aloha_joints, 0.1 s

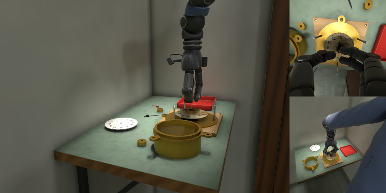R joints 135 16 -127 112 -53 31 -135, 680 -13 81, 0 0 -100, 73 -68 0, 9, tips 0 -16 159, 15 15 160, -15 15 160. Torso joints 450. Base. Camera 41 374 279, 92 -31 -23, -33 -94 -3
[2.352, 0.278, -2.222, 1.958, -0.927, 0.548, -2.353, 0.06, 0.000, -0.016, 0.159, 0.015, 0.015, 0.160, -0.015, 0.015, 0.160, 0.450, 0.000, 0.000, 0.000]

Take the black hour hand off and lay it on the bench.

[2.350, 0.278, -2.221, 1.957, -0.927, 0.547, -2.348, 0.06, 0.000, -0.016, 0.159, 0.015, 0.015, 0.161, -0.015, 0.015, 0.161, 0.450, 0.000, 0.000, 0.000]
